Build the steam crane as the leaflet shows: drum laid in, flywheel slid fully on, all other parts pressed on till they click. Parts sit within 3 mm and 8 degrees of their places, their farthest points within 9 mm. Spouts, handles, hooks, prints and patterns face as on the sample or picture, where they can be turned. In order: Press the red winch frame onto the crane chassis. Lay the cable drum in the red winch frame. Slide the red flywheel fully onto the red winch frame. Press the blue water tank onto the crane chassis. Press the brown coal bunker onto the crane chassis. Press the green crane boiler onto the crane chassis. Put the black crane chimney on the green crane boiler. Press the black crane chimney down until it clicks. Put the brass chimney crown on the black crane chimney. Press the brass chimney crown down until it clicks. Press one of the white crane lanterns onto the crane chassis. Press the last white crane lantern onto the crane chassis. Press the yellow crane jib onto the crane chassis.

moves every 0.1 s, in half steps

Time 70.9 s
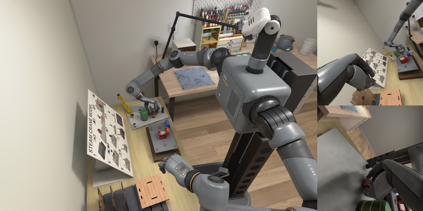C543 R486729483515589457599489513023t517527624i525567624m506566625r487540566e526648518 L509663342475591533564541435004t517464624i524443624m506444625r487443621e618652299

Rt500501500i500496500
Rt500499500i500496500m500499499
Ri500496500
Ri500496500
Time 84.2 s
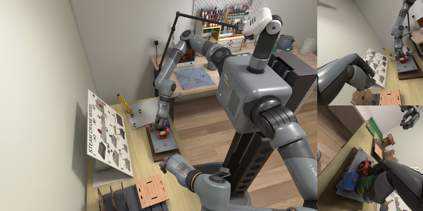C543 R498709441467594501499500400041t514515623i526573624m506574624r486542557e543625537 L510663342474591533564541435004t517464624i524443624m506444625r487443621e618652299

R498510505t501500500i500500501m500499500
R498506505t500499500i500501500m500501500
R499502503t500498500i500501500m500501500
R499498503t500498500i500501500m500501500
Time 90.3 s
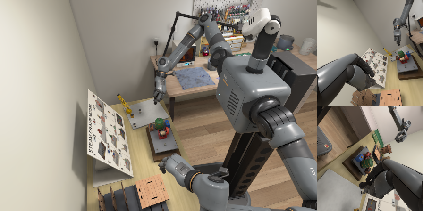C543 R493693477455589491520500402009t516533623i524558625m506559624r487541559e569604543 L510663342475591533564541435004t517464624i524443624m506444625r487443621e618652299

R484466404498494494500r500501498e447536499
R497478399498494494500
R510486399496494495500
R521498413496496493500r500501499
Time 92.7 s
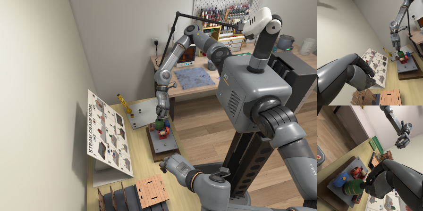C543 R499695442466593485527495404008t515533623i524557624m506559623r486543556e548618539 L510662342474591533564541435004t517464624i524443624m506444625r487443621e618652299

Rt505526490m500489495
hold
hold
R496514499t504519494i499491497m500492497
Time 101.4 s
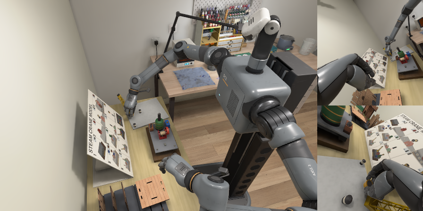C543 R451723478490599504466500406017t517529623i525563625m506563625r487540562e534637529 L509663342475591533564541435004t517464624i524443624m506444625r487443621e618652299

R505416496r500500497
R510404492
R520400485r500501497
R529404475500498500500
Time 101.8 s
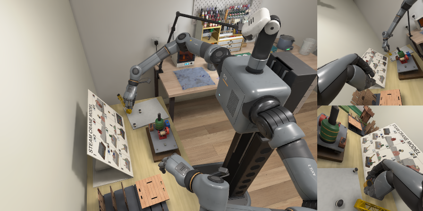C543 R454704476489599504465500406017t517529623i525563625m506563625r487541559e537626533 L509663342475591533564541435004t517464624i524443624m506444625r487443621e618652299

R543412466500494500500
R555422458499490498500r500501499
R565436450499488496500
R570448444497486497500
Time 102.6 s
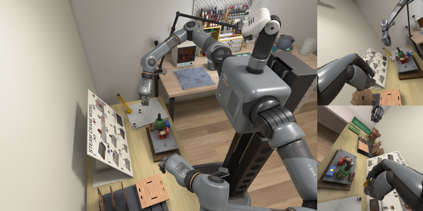C543 R482680454490600502483500401017t517529623i525563625m506563625r487542557e547611538 L510663342475591533564541435004t517464624i524443624m506444625r487443621e618652299

R575492442497480499500
R565500450497482499500
R546504463497486497500
R530510477499488498500
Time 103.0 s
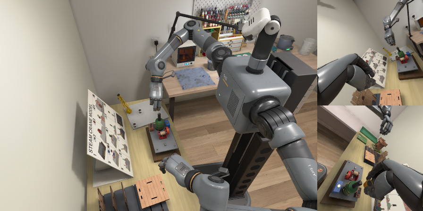C543 R496679444491600499496498400017t517529623i525563625m506563625r487542557e546611537 L510663342475591533564541435004t517464624i524443624m506444625r487443621e618652299

R515512488
R507510496499498498500
R502506499
hold
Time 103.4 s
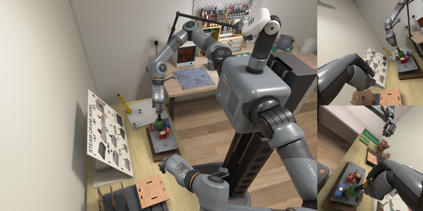C543 R498681442492600498499498400017t517529623i525563625m506563625r487542557e545612537 L509663342475591533564541435004t517464624i524443624m506444625r487443621e618652299

hold
hold
R500506500499500503500
R500512500497500503500
R502514499
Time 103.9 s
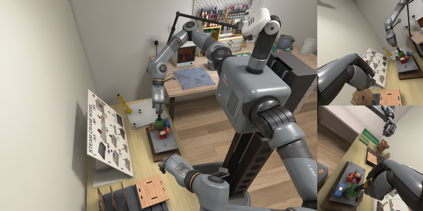C543 R498683442491600497499497400017t517529623i525563625m506563625r487542557e546612537 L509663342475591533564541435004t517464624i524443624m506444625r487443621e618652299

R502512499498500501500
R500514500
R500516500
R500518500
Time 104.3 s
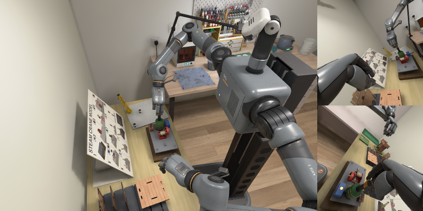C543 R498685442490599496499496400017t517529623i525563624m506562625r487542557e545614537 L510663342475591533564541435004t517464624i524443624m506444625r487443621e618652299

R500522500
R500530500
R501536502
hold
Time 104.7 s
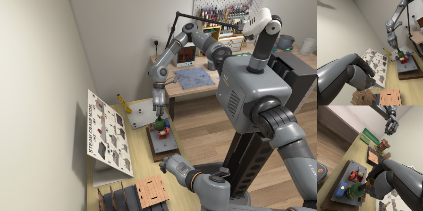C543 R498688442490599497499497400010t516533622i525559623m506559623r487542557e544615537 L510663342475591533564541435004t517464624i524443624m506444625r487443621e618652299

Rr500501500
hold
hold
R498508501t502517494i499492497m500493497
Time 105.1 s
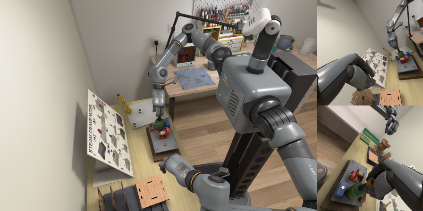C543 R498689442490599496499496400009t516533622i525559623m506558623r486543557e544615537 L510663342475591533564541435004t517464624i524443624m506444625r487443621e618652299

R498504501t501506498i500497499m500497499
R498502501t500499500i500501500m500501500
R500502500t500499500i500501500m500501500
Rt500499500i500502500m500502500
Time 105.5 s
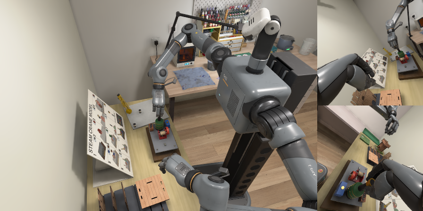C543 R498689442490599496499496400013t516530622i525560623m506560623r486543557e544615537 L510663342475591533564541435004t517464624i524443624m506444625r487443621e618652299

R499500503t500499500i500502500m500503500
R498498501t500495500i501506500m500508500r500499501
R500494500t500490501i501512501m500512501r500499505
R500484500t500493501i501510501m500509501r500499505
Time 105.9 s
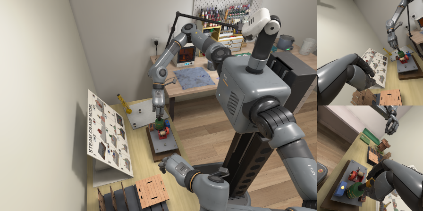C543 R498689442490599497499496400026t516525623i525567624m506568623r487542558e544615537 L509663342475591533564541435004t517464624i524443624m506444625r487443621e618652299

R500472500i500505501r500499505
R499464498501500497500r500499505
R500460494r500499504
R499470484501500496500r500499503
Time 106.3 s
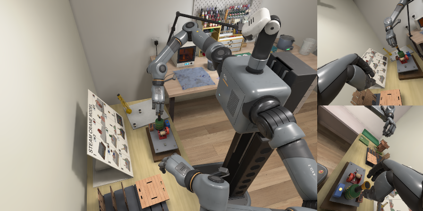C543 R498681441491600497499497400034t516521623i526572625m506572624r487541565e545612537 L510663342475591533564541435004t517464624i524443624m506444625r487443621e618652299

R499484473
R498498469501500497500
R497506473501500497500
R499510484
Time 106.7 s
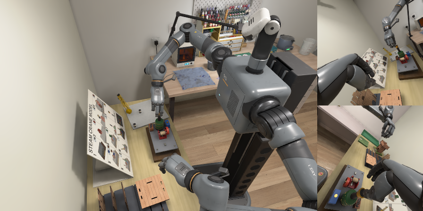C543 R497680436494600498499498400034t516521623i526572625m506572624r487540566e540613534 L509663342475591533564541435004t517464624i524443624m506444625r487443621e618652299

R500512494
R502514499
R502516499
R500520500
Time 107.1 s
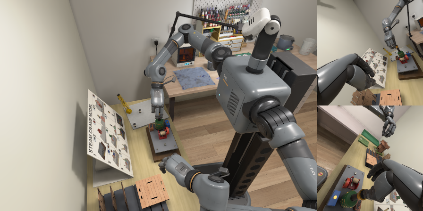C543 R498682435494600498499498400034t516521623i526572625m506572624r487540566e539614533 L510663342475591533564541435004t517464624i524443624m506444625r487443621e618652299

R500526500t501500500
R499532503
R497536503t502500501
hold
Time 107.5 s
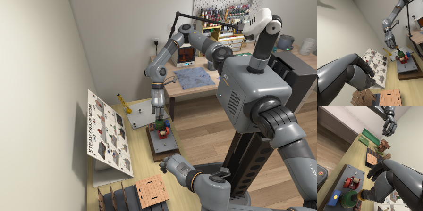C543 R498683434493600499499499400035t515521623i526572625m506572624r487540566e538615533 L510662342474591533564541435004t517464624i524443624m506444625r487443621e618652299

Rt503500502
hold
Rt504500502
R499532503t504499501i500502500m500502500
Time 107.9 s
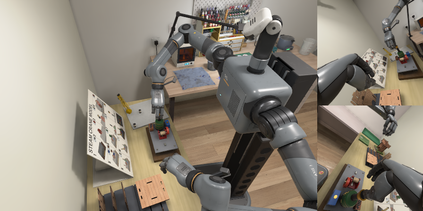C543 R498682434493600500499500400035t516521624i526572625m506572624r487540566e538614533 L510663342474591533564541435004t517464624i524443624m506444625r487443621e618652299

R499516504t504498501
R498498505
R499488503
R498482505
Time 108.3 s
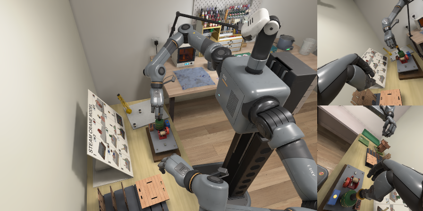C543 R497681435494600499499499400038t519519624i526574625m506574624r487540566e539614533 L509663342475591533564541435004t517464624i524443624m506444625r487443621e618652299

R489478523499506503500t499500500
R473478545501510504500t498500499
R458484567501514504500t498500499
R448496583501514504500
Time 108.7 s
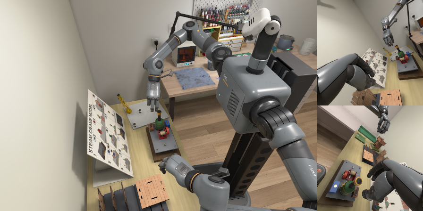C543 R490677446492600500491499400038t518519624i526574625m506574624r487540566e545612537 L510663341475591533564541435004t517464624i524443624m506444625r487443621e618652299

R445506591502514506500t499500500
R445514591502516506500
R444522589502516506500
R446528588504514505500
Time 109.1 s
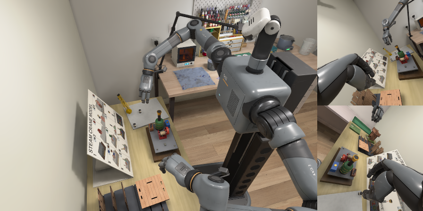C543 R478681466488599502481500402038t517519624i526574625m506574624r487540566e552611540 L510663342475591533564541435004t517464624i524443624m506444625r487443621e618652299

R447538586504514505500e505502502
R450550581502514506500
R455564573502512506500
R462576562501512504500
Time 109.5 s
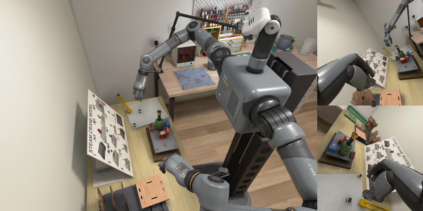C543 R468692482485599505471500404038t517519624i526574625m506574624r487540566e552613540 L510663342475591533564541435004t517464624i524443624m506444625r487443621e618652299

R471588546501512504500
R479596532501510504500
R489594518501506504500
R496584508
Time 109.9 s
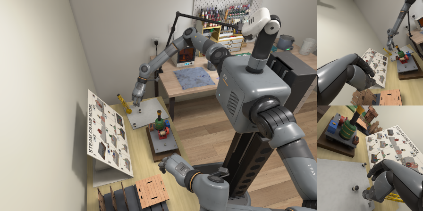C543 R464712489484598506466500406038t517519624i526574625m506574624r487540566e548622539 L509663342475591533564541435004t517464624i524443624m506444625r487443621e618652299

R501564502
R500544500
R500526500
R502516499
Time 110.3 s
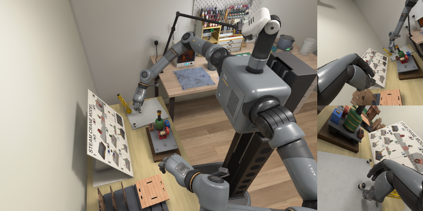C543 R464720489483598506465500406038t517519624i526574625m506574624r487540566e546628538 L509663342475591533564541435004t517464624i524443624m506444625r487443621e618652299

R500506500
hold
hold
hold
R500506500t500505500i500495500m500496500
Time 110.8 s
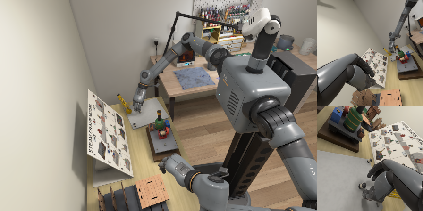C543 R464721489483598506465500406038t517519624i526574625m506574624r487540566e546629538 L509663342475591533564541435004t517464624i524443624m506444625r487443621e618652299

R500516500
R502526499t500505500i500495500m500496501
R502530499t500504500i500495500m500496500
R500526500501500502500t500504500i500495500m500495500
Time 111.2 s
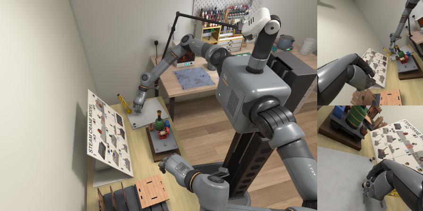C543 R464727489483598506465500406025t517526624i525567625m506568625r487540566e545632538 L509663342475591533564541435004t517464624i524443624m506444625r487443621e618652299

R500522500t500504500i500495500m500495500
Rt500504500i500495500m500495500
Rt500504500i499495500m500495500
R500500500t500505500i499495500m500495500
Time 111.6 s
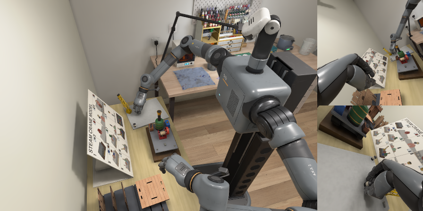C543 R464729489482598506465500406014t517531624i525561625m506562625r487540566e545634537 L509663342475591533564541435004t517464624i524443624m506444625r487443621e618652299

Rt500505500i499494500m500495500
Rt500505500i499494500m500495500
Rt500500499i500499500m500495500
Ri500500499m500495500
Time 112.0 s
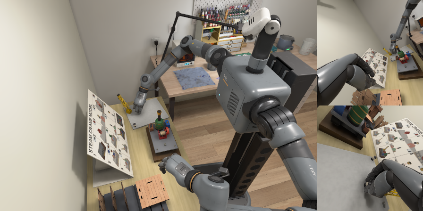C543 R464729489482598506465500406009t516531624i524558626m506557625r487540566e545634537 L510663342475591533564541435004t517464624i524443624m506444625r487443621e618652299

R500500500t501508498i499494498m500498499
R500490500t502519495i499489497m500495497r500500498
R497476497t502524493i499487496m500493496r500500497
R491458486m500492496r500500497
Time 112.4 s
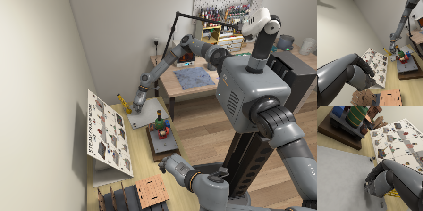C543 R463725488482598506465500406006t516534624i524557626m506556625r487540564e545632538 L509663342475591533564541435004t517464624i524443624m506444625r487443621e618652299

R488446470t503520493i499486495m500492495r500500497
R489444443499498498500r500500497
R493450418499494498500r500500497
R502460402499490498500
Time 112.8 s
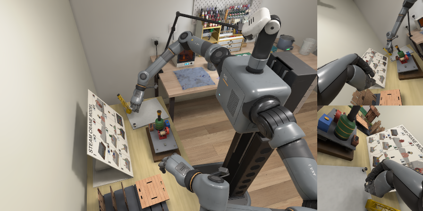C543 R461714475483598506468500405006t516534624i524557626m506556624r487540560e541626536 L509663342475591533564541435004t517464624i524443624m506444625r487443621e618652299

R510470399499486498500m500492496r500501497
R519478396497482499500e461488471 Le500500500
R524482397497482497500e460494469
R528484397497480497500r500501498e464498468
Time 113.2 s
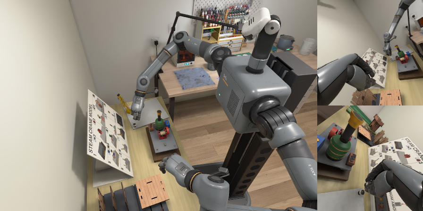C543 R465710455484599503479499402006t516534624i524557626m506556624r487541558e533624530 L509663342475591532564541435004t517464624i524443624m506444625r487443621e618652299

R533488398497480497500
R535492399497480499500
R540494402497478499500
R545494402497476499500
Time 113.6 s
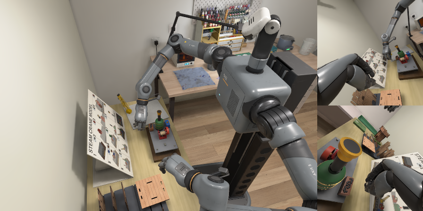C543 R474708430485599498496498400006t516534624i524557626m506556624r487542556e524625522 L509663342475591532564541435004t517464624i524443624m506444625r487443621e618652299

R547496403497476497500
R550500407497476499500
R554502412496476499500
R558504423496476499500
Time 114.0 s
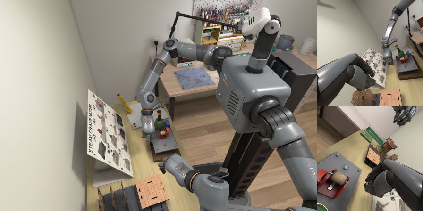C543 R483708413487599494512496401006t516534624i524557626m506556624r487542556e517627512 L509663342475591533564541435004t517464624i524443624m506444625r487443621e618652299

R557506438496478499500
R545508459497482499500
R535510478497488499500
R520510491
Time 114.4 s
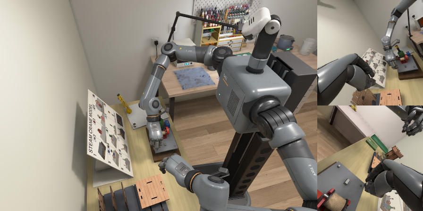C543 R494710402489599491526494404006t516534624i524557626m506556624r487542556e514630506 L509663342475591533564541435004t517464624i524443624m506444625r487443621e618652299

R512510498
hold
hold
hold
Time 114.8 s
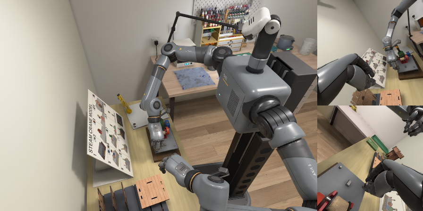C543 R495711402489599490526494404006t516534624i524557626m506556624r487542556e514631506 L509663342475591533564541435004t517464624i524443624m506444625r487443621e618652299

R499502503502500495500
R499504503505500490500
R498506501506500492500
R498508501
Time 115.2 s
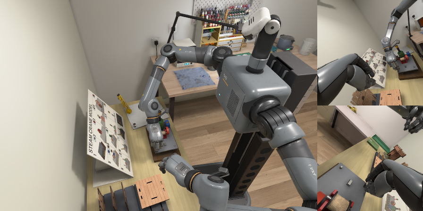C543 R495712403494600493525495403006t516534624i524557626m506556624r487542556e513631504 L509663342475591533564541435004t517464624i524443624m506444625r487443621e618652299

R500510500501500497500
R500512500
R500512500500500500500
R501514502
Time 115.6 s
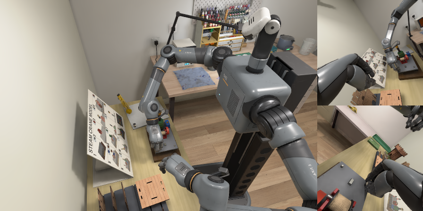C543 R495715403494600494525495403006t516534624i524557626m506556624r487542556e513633504 L509663342475591533564541435004t517464624i524443624m506444625r487443621e618652299

R501516502
R501520502t504521492i499485494r500501500
R501526502t504524491i499484493m500491496
R501530502t504526490i499483493m500490496
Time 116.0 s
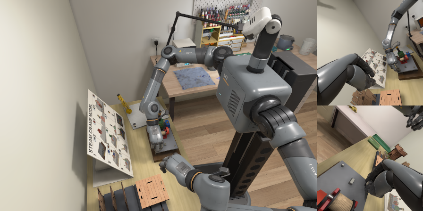C543 R495716403494600493525495403005t516534624i524556625m506555623r486543556e513634503 L510662342475591532564541435004t517464624i524443624m506444625r487443621e618652299

R501530502t504528489m500489495
hold
hold
R499520503t502515495i499492497m500495497
R499510503t501500500i500500501m500499500
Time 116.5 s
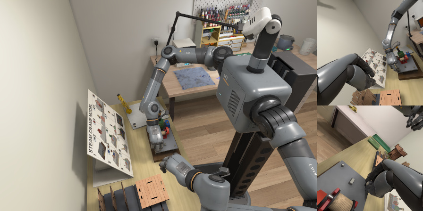C543 R495716403494600493525495403005t515534624i524556625m506555623r486543556e513634503 L510663342475591532564541435004t517464624i524443624m506444625r487443621e618652299

R501506502t500499500i500501500m500501500
R501502502t500499500i500501499m500501500
Rt500499500i500503500m500502500
R501500502t500498500i500503500m500503500
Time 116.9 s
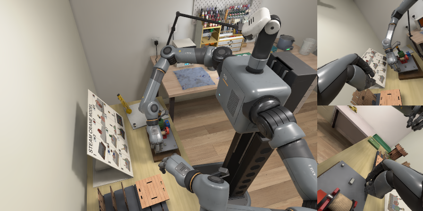C543 R495716403494600494525495403010t516531624i525559625m506557623r486543556e513633503 L509663342475591533564541435004t517464624i524443624m506444625r487443621e618652299

R501498502t501492500i501511500m500510501r500499504
R500496500t501488500i501515499m500517501r500499505
R500486500m500516500r500499505
R497476503t500495500m500508500r500499505
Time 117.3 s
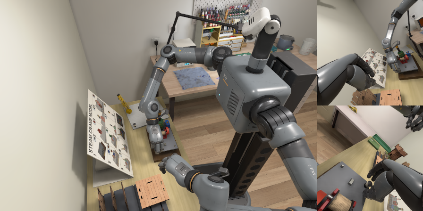C543 R495714403494600494526495403037t516520624i526573625m506575624r487542562e513633504 L509663342475591533564541435004t517464624i524443624m506444625r487443621e618652299

R489464517i500502500m500501500r500499505
R478456533r500499504
R462460555501502504500
R451472574501502508500
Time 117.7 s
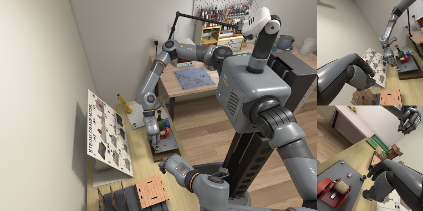C543 R489705412492599494525496403038t516519624i526575625m506574624r487540566e516628510 L509663342475591533564541435004t517464624i524443624m506444625r487443621e618652299

R444484585499502511500
R443492587499504511500
R441498588501504510500
R441504588502504512500
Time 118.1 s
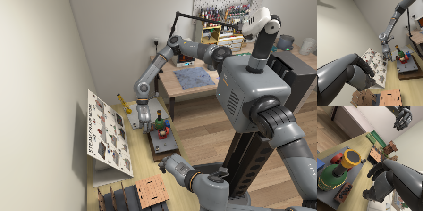C543 R478704428485599494523498403038t516519624i526574625m506574624r487540566e523627520 L509663342475591533564541435004t517464624i524443624m506444625r487443621e618652299

R443510585501504515500
R443514585499506515500
R445524585501506515500
R448536581501506515500
